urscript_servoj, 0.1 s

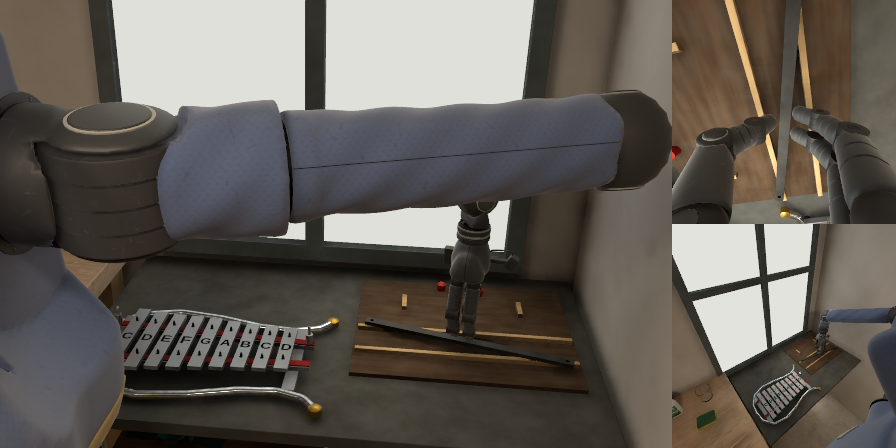R joints 94 69 -112 93 -71 0 -53, 688 -629 63, 0 0 -100, -97 23 0, 19, tips 0 -21 177, 15 20 178, -15 20 178. Torso joints 756. Base. Camera -580 -538 827, 90 11 -41, 13 -99 2
servoj([1.6391, 1.2129, -1.9593, 1.6301, -1.2446, -0.0046, -0.9292])
rq_move(224)
set_thumb([0.000, -0.021, 0.177])
set_index([0.015, 0.020, 0.178])
set_middle([-0.015, 0.020, 0.178])
set_torso([0.756])
set_base([0.000, 0.000, 0.0000])

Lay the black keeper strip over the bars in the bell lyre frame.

servoj([1.6177, 1.1925, -1.9616, 1.5936, -1.2449, 0.0241, -0.9349])
set_base([0.000, 0.000, 0.0005])
